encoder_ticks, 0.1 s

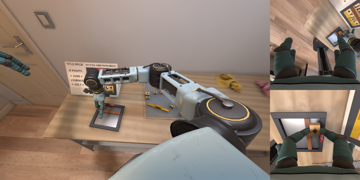R joints 70 26 -82 85 73 -88 104, 498 -84 66, -1 0 -100, 70 -71 -1, 21, tips 19 -19 131, 19 19 131, -19 94 114, -19 -94 114. L joints 129 18 -122 56 -51 97 -60, 564 170 381, 0 0 -100, 0 -100 0, 112, tips 19 66 131, 19 -66 131, -19 -66 131, -19 66 131. Torso joints 704. Base. Head -36 50. Camera 117 -44 600, 52 -38 -77, -59 -81 0
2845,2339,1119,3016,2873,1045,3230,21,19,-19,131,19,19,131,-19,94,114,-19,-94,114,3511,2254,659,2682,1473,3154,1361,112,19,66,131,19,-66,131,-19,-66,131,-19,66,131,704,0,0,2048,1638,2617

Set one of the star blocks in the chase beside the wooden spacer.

2845,2337,1119,3014,2870,1049,3229,7,19,-14,129,19,9,128,-19,94,113,-19,-94,113,3511,2254,659,2681,1473,3154,1360,112,19,66,131,19,-66,131,-19,-66,131,-19,66,131,704,0,0,2048,1638,2617
